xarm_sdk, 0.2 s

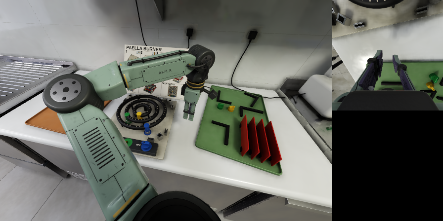R 648 -10 98, 0 0 -100, 98 -22 -1, 26. Base. Head 11 43. Camera 237 16 488, 72 14 -68, 20 -98 0
arm.set_servo_cartesian([648.1, -9.5, 97.9, -179.7, -0.2, 77.6])
arm.set_gripper_position(185)
base.move(0.0, 0.0, 0.0)
head.move(11.4, 43.0)

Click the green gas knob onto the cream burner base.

arm.set_servo_cartesian([692.8, -52.0, 98.0, -180.1, -0.3, 74.4])
head.move(11.2, 43.0)
